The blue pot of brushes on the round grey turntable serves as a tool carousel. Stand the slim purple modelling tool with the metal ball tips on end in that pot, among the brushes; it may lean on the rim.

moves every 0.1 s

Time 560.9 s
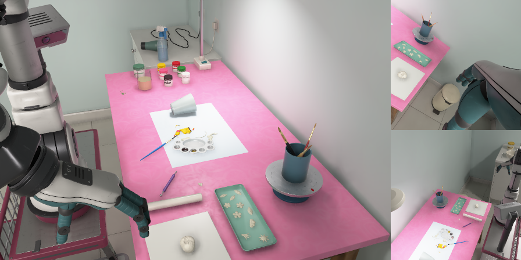C533 R464600338500600500596500528096t515488623i521606624m504606625r487607622e412513411

R499498501
Rm500498500
Ri498500500m500481499r500489501
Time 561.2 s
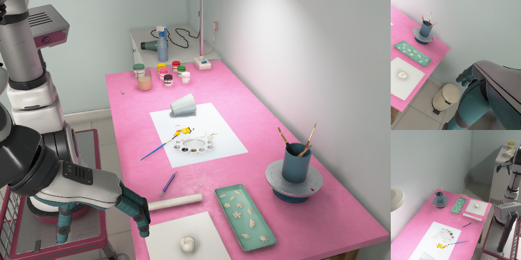C533 R464600338500600500596500528096t515488623i521606624m504604625r487606622e412513411

Ri496500500m500456485r500458494
Ri495500500m502445462r502437467
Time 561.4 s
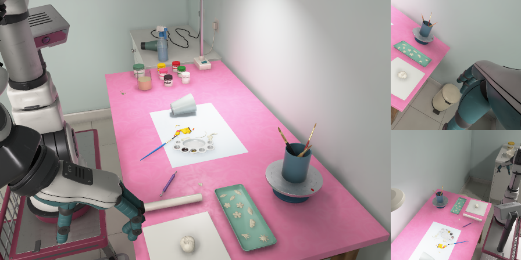C533 R464600338500600500596500528085t515488623i518605624m504571617r487575620e412513411

Rm502460457r503451448
R498499501i498500500m502484470r502479458
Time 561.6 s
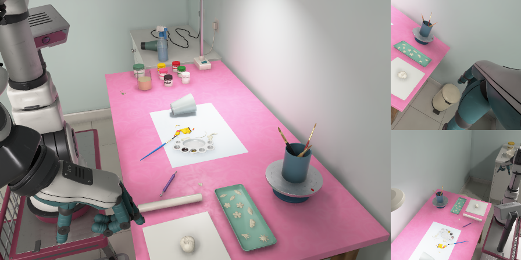C533 R464600338500600500596500528072t515488623i516604624m506545585r490540580e412513411

Rr501497480
Rm500499494r500499493
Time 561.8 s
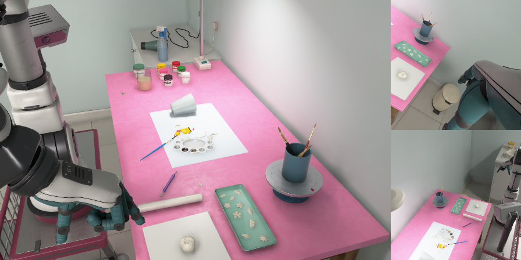C533 R464600338500600500596500528072t515488623i515605624m506544578r490540570e412513411

Rt500501500i500499500m500500496r500500495
R500500509500497500500t500512501i500489501m500500497
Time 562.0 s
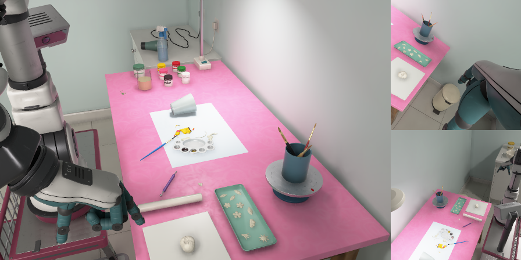C533 R464600339500600500596500528070t515489623i515604624m506544575r490540567e412513411

R502503523500493501500t500515501i500487501
R505506538500488503500t500513499i500485495
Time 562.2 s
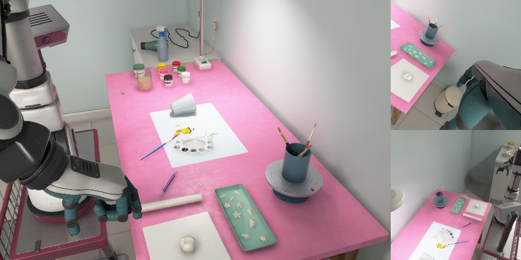C533 R465602345498600500594501535053t515501624i515593625m506544575r490540566e411513413

R507509549500483504500t500511493i500486487
R507511554500480505500t501513484i501487483
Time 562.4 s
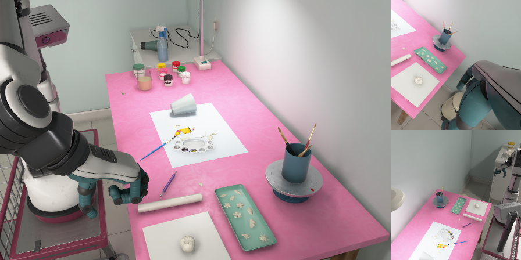C533 R467604356495600499588505548039t516508620i516582616m506544575r490540566e410512418

R508513556501478505500t501510485i501490489
R508514558501475505500t501510489i501490495
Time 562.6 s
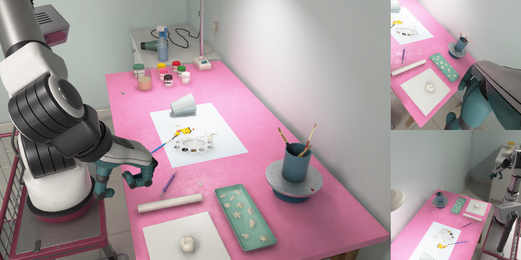C533 R468608369491600499578508562029t517516609i516575608m506544575r490540566e409512421

R508515556501475506500t501511496
R508516558501474506500t500507499i500495500
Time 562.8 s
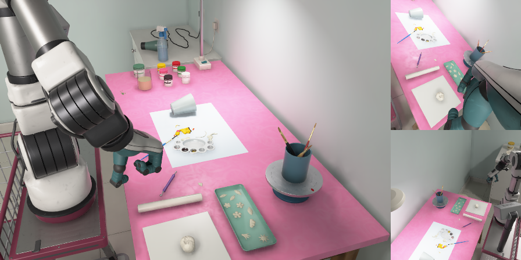C533 R470611381487599496563511577020t517522607i517570608m506544575r490540566e408513423

R508517556501473506500t500506500i500495500
R508517556501473506500t499497500i500499500m500500499
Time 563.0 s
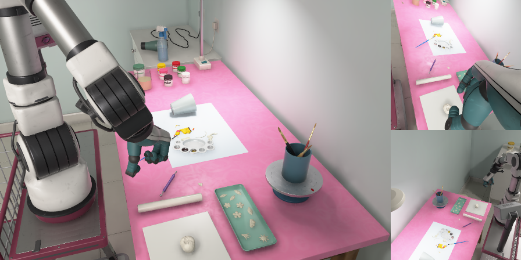C533 R472616394483598493545514588016t517525607i517568608m506544575r490540566e409513423

R508518555501473506500t500499499i501496498m500500498r500501498
R508519555501472506500t500502500i500498500m501500500r500501500
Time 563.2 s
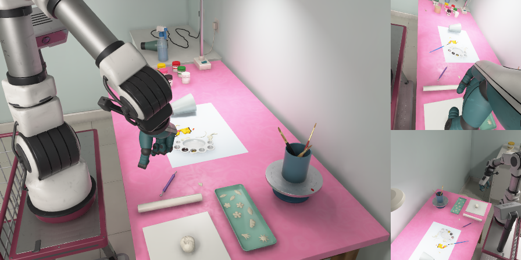C533 R474620406480597490525515596017t517523606i518566607m506544573r490540565e411512422

R508521556501472506500t501504500m500500501r500500501
R508522557501471506500t501504500i500500501
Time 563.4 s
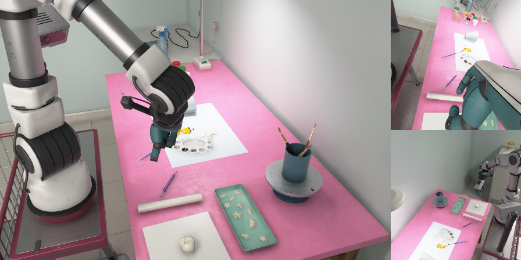C533 R476625418478596485502516599014t517526607i517566608m506543574r490540566e416513418

R507523555501471506500t500502499i500497499m499500500r500500499
R507524555501472506500t500501500i500499500r500500499e553510475
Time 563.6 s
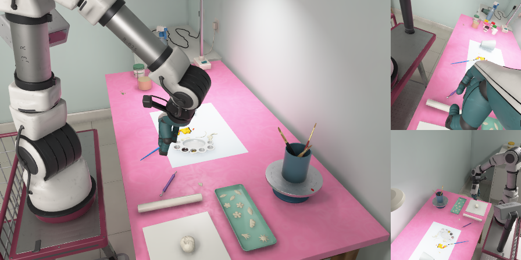C533 R478630430477595480479515597011t517528606i518565607m506543574r490540566e425514414

R508525555501473506500i500501500r501500500
R507526553501473506500r500500501
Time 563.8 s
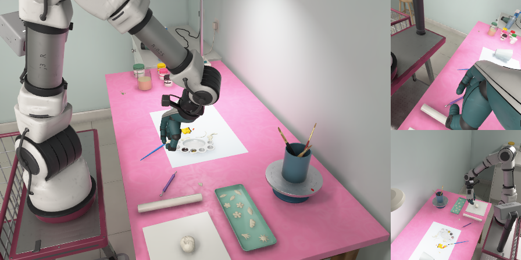C533 R479636441476594475458514590012t517528606i518566608m506543574r490540566e439517408

R506528553501473506500i500501500
R506529551501475506500
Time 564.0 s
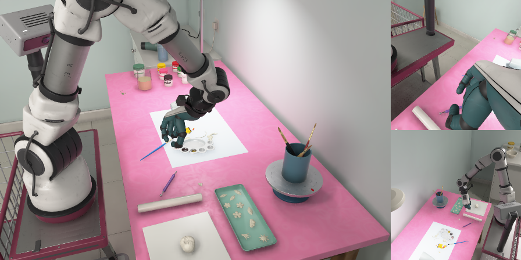C533 R481643453477593470440511579012t517528606i518566608m506543574r490540566e455523407

R506531550501475505500
R506533548501476505500
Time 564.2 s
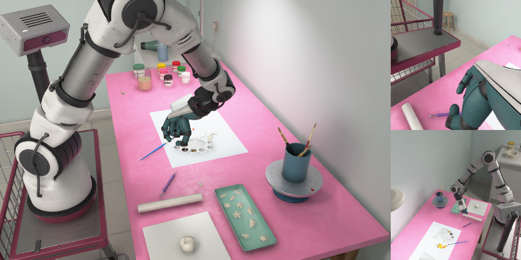C533 R483650463479592467426507566012t517528606i518566608m506543574r490540566e471532411

R505536547501477505500
R504539543501478504500
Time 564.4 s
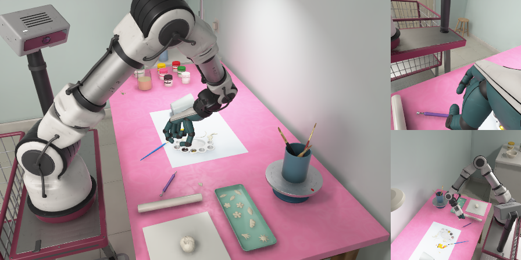C533 R484659473481591464415504553012t517528606i518566608m506543574r490540566e484542420

R503542539500480504500
R503543531500485503500
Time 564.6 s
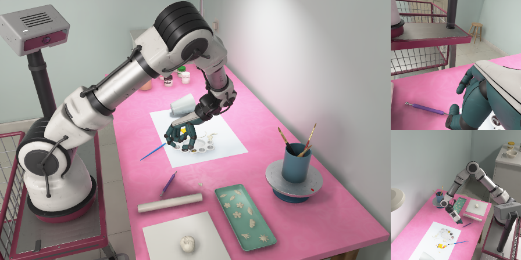C533 R485669481484590461408501540012t517528606i518566608m506543574r490540566e493553430

R501542521501491501500
R500536512501496500500
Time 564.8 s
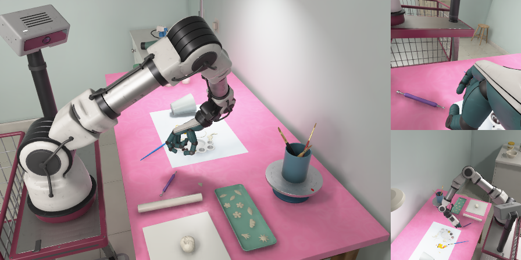C533 R485678485485591460406499534012t517528606i518566608m506543574r490540566e498562436

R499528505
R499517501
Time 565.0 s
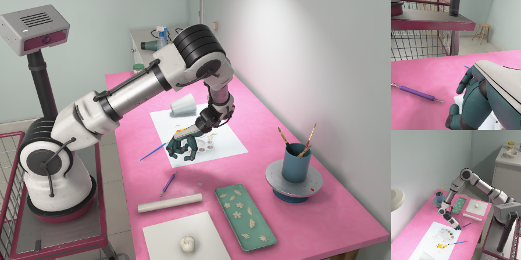C533 R485683486485591460406500534012t517528606i518566608m506543574r490540566e501568439

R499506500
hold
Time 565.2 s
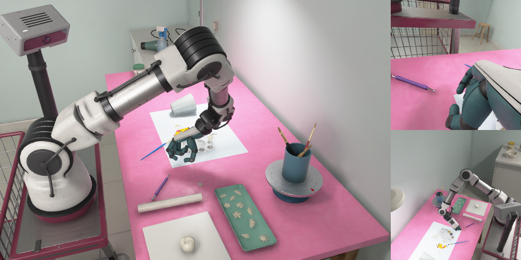C533 R485685486485591461406500534012t517528606i518566608m506543574r490540566e502569439

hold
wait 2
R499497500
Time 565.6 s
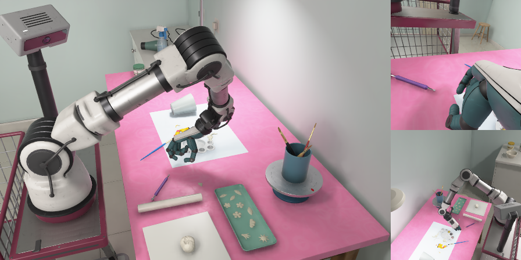C533 R485685486485591461406500534012t517528606i518566608m506543574r490540566e502569439

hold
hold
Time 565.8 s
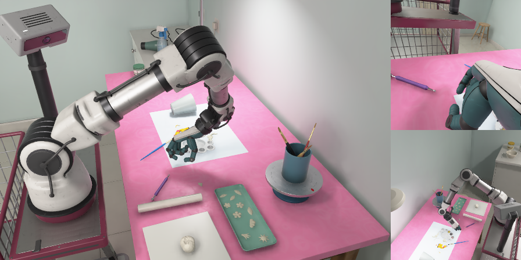C533 R485684486485591461406500535012t517528606i518566608m506543574r490540566e501568439

R497498498
R491497490
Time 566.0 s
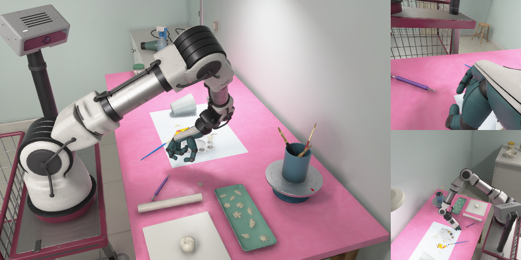C533 R485684485485591461406500535012t517528606i518566608m506543574r490540566e501568439

R485496481500501500500
R480497474
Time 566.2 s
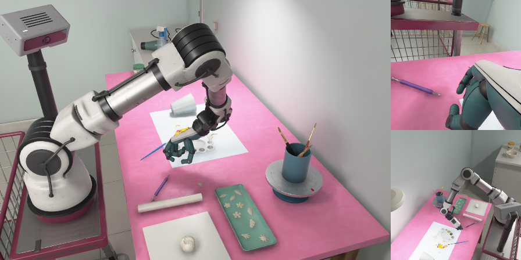C533 R482684481485591461406500535012t517528606i518566608m506543574r490540566e501566436

R478499472500501500500
R479506474
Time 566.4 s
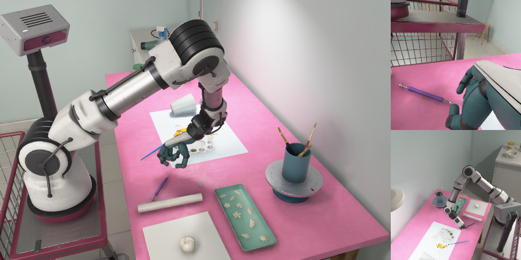C533 R477684475485591461407500536012t517528606i518566608m506543574r490540566e500563432

R482512477e501500494
R488515485
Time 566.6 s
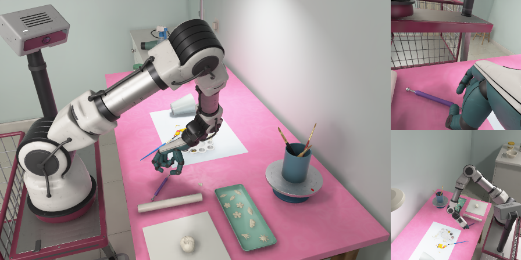C533 R473687470485591461407500536012t517528606i518566608m506543574r490540566e500563430

R494516494t500505500i500495500
R497514497
